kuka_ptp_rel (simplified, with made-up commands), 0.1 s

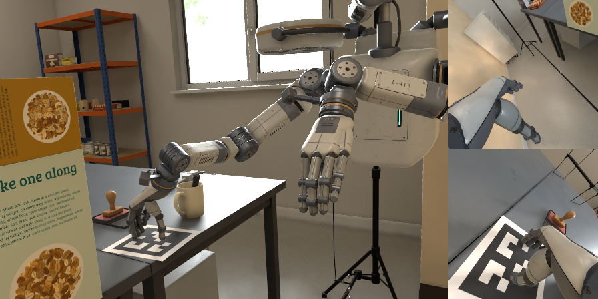R joints 33 44 -16 66 14 -87 77, 469 -499 757, 1 7 -100, 11 -99 -7, 67, tips 15 6 124, 21 88 125, 4 88 125, -12 88 121, -28 90 109. L joints 77 13 -68 87 42 -93 64, 531 -16 930, 0 0 -100, -100 0 0, 96, tips 15 12 123, 21 -106 124, 4 -106 125, -13 -107 122, -28 -104 102. Torso joints 502. Camera 1153 202 1136, -82 -54 -17, -54 84 -7

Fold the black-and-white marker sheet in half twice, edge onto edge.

R: PTP_REL {A1 -0.64, A2 -0.41, A3 -0.73, A4 0.39, A5 -1.58, A6 0.48, A7 1.29}
R: GRIP(67.9)
L: PTP_REL {A1 0.01, A2 -0.04, A3 -0.01, A4 -0.08, A5 0.00, A6 0.02, A7 -0.02}
